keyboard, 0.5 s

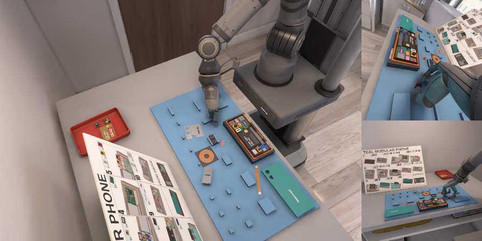R 86 658 493, 16 98 6, -15 9 -99, 8, tips 15 24 91, 15 52 92, 6 38 53. Base. Camera 1490, -3 81 59, 100 4 0

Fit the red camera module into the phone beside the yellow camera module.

> r8 k1 e18 j1 thumb 0 1 0 middle -1 -1 6
